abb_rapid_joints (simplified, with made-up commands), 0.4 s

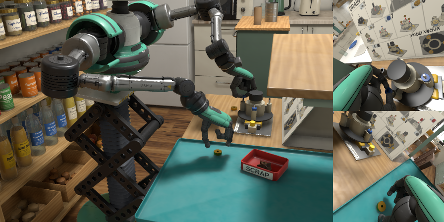R joints 85 81 -91 116 72 -43 17, 490 -284 44, 1 -1 -100, 91 41 0, 30, tips 15 16 124, 15 77 126, 6 44 74, -10 40 66, -21 39 59. L joints 113 10 -113 93 73 -89 125, 520 10 83, 0 -1 -100, -73 -68 0, 4, tips 18 -33 106, 18 -59 108, 6 -45 63, -10 -43 56, -22 -42 51. Torso joints 242. Base. Camera 685 -1207 558, -33 86 -39, 94 34 -5
T_ROB_R: MoveAbsJ [85.0,80.6,-90.5,115.9,71.5,-43.5,17.2], v10, fine, tool0;
T_ROB_R: g_MoveTo 29.8;
T_ROB_R: Set_thumb [15.1,15.8,124.5];
T_ROB_R: Set_index [15.1,77.4,125.5];
T_ROB_R: Set_middle [6.2,43.7,74.5];
T_ROB_R: Set_ring [-9.7,39.9,65.6];
T_ROB_R: Set_little [-20.8,39.1,59.5];
T_ROB_L: MoveAbsJ [112.7,10.4,-113.3,92.6,73.4,-89.3,125.5], v10, fine, tool0;
T_ROB_L: g_MoveTo 3.6;
T_ROB_L: Set_thumb [18.2,-33.4,106.0];
T_ROB_L: Set_index [18.1,-59.1,108.1];
T_ROB_L: Set_middle [6.4,-44.8,62.9];
T_ROB_L: Set_ring [-10.0,-43.1,55.9];
T_ROB_L: Set_little [-21.9,-41.9,51.1];
Set_torso [241.8];
Set_base [0.0,0.0,0.0];

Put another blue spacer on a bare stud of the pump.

T_ROB_R: MoveAbsJ [85.0,80.5,-90.6,115.8,71.6,-43.5,17.1], v10, fine, tool0;
T_ROB_R: g_MoveTo 29.5;
T_ROB_R: Set_thumb [15.0,16.4,124.4];
T_ROB_R: Set_index [15.0,76.8,125.5];
T_ROB_R: Set_middle [5.4,43.8,74.1];
T_ROB_R: Set_ring [-9.8,40.1,65.4];
T_ROB_R: Set_little [-20.6,39.4,59.9];
T_ROB_L: MoveAbsJ [111.8,10.1,-113.8,92.3,72.6,-88.8,126.0], v20, fine, tool0;
T_ROB_L: g_MoveTo 0.0;
T_ROB_L: Set_thumb [17.8,-38.4,103.8];
T_ROB_L: Set_index [20.1,-51.1,104.1];
T_ROB_L: Set_middle [6.4,-44.8,62.8];
T_ROB_L: Set_ring [-10.1,-43.4,55.7];
T_ROB_L: Set_little [-21.5,-42.0,51.2];
Set_base [-0.1,0.0,0.0];
